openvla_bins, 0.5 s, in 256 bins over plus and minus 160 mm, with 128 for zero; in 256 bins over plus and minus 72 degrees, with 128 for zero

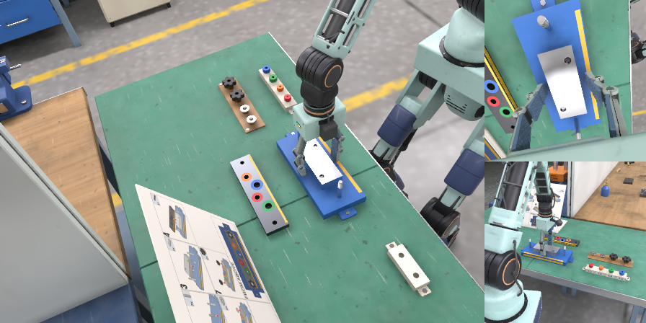R 183 -2 987, 14 61 78, 91 -38 14, 78. Camera 841, -13 -61 -78

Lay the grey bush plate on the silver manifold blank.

116 117 108 128 128 128 143
